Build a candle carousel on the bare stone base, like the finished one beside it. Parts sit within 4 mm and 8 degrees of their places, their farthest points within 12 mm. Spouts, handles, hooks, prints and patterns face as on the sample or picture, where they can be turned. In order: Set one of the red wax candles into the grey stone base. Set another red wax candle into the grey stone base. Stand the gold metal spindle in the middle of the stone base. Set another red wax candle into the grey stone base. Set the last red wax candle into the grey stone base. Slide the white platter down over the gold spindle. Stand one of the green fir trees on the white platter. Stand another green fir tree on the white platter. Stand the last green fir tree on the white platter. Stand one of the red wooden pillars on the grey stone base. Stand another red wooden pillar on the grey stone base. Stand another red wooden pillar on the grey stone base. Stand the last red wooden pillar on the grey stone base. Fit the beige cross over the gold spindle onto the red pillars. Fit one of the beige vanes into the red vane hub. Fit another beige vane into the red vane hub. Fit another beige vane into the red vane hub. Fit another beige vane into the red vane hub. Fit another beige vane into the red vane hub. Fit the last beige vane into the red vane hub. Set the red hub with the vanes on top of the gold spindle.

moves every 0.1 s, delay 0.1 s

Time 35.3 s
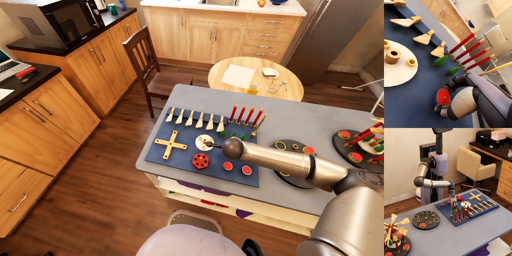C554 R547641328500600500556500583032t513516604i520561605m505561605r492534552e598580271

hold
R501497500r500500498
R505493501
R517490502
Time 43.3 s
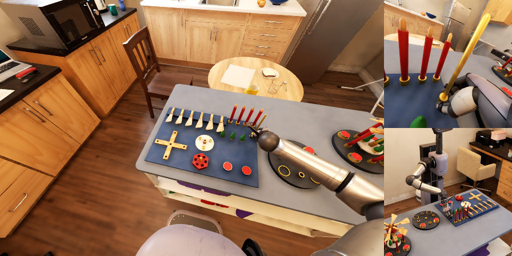C554 R580639348476588541586499551016t513522605i520551605m505549605r492534555e606580255

Ri500495500m500502500
Rt500507499i499498499m500496499
Rt501511498i499496498m500493498r500500497
Rt501509498i499498498m500495498
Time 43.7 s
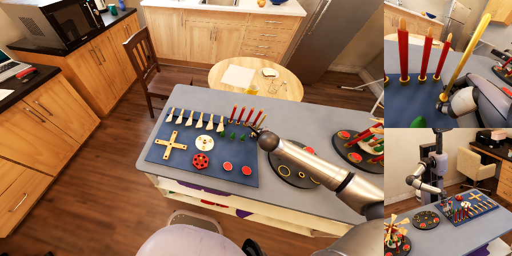C554 R580639348476588541586499551014t513522605i520548606m505550605r492534555e606580255

Rt501509498i499496498m500495498
Rt501511497i499495498r500500498
R499495500m500494498r500500498
R499487500r500500498
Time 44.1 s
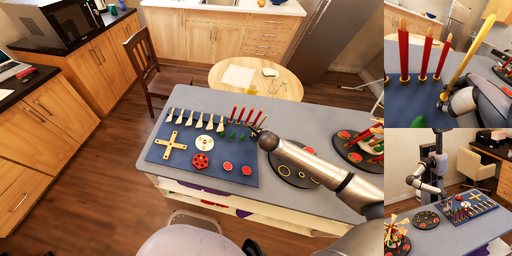C554 R580639348476588541586499551012t513524604i520548605m505549605r492534552e606580255

R502482497500501500500r500500498
R507482493m499494497r500500498
R517486484499504499500
R530489473498506499500r500501498
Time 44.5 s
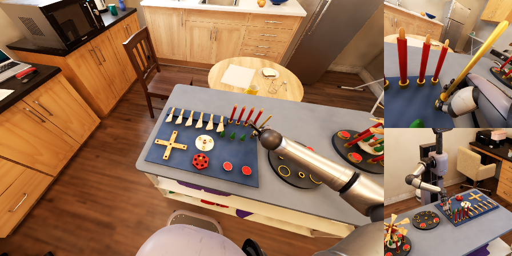C554 R581635347477588541586499551012t513524604i520548605m506549605r492534550e607578253

R541491464497508498500t501513496i499494498m500493497
R548492459497509498500t501515496
R550493457497509498500t501516495i498493498m500492497r500501499
R550494458497509498500m499492496
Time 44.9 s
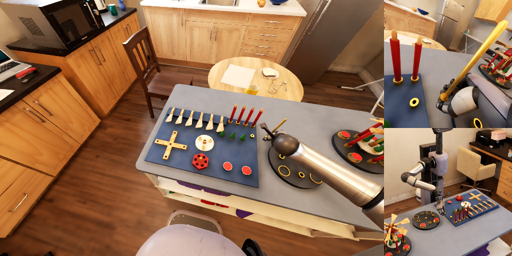C554 R593632337481590540590499544011t513524604i520548605m506549605r492535548e610575242

R550494458497509498500i498493497m499491496
R551495459496509499500
R547498463496509499500
R538503470497508499500
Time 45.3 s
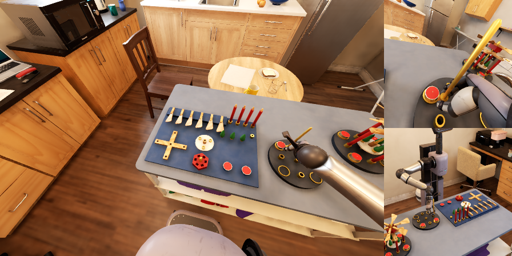C553 R610630323487591539594499535011t513525604i519548605m505548605r492536547e611572226

R525505479
R513504489499503499500
hold
R500500499
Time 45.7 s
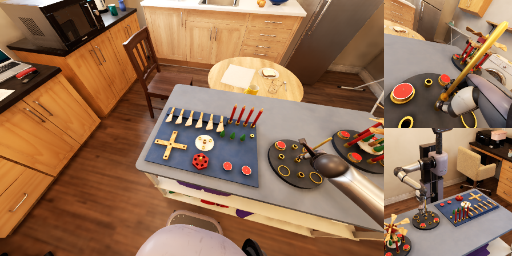C553 R621631314490592537596499528011t513525604i519548605m505548605r492536547e610571219

hold
hold
Rt500515495i499493498r500501500
hold
